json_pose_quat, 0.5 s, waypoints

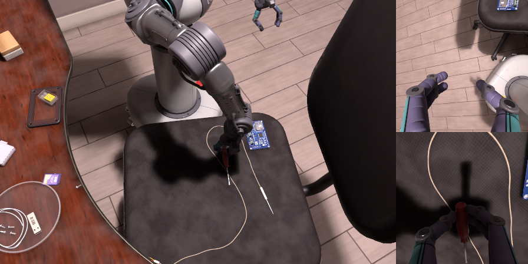R 267 -316 518, -13 -1 -99, 91 40 -12, 9, tips 0 -11 96, 8 9 97, -8 10 96. L 290 50 669, 38 -19 -91, -84 -48 -25, 35, tips 0 23 96, 8 -23 97, -8 -23 97. Camera 337 -774 1344, -17 51 -85, 95 31 0
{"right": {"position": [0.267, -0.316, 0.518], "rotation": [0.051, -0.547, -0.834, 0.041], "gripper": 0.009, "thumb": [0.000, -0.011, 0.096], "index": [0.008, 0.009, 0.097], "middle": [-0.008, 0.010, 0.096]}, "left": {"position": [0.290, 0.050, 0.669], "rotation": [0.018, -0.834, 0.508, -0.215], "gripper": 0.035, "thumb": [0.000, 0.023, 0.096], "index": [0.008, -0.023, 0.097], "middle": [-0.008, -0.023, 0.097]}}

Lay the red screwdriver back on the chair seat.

{"right": {"position": [0.269, -0.317, 0.502], "rotation": [0.039, -0.552, -0.832, 0.045], "gripper": 0.000, "thumb": [0.000, 0.002, 0.090], "index": [0.008, -0.002, 0.092], "middle": [-0.008, 0.001, 0.093]}, "left": {"index": [0.008, -0.022, 0.097], "middle": [-0.008, -0.022, 0.097]}}
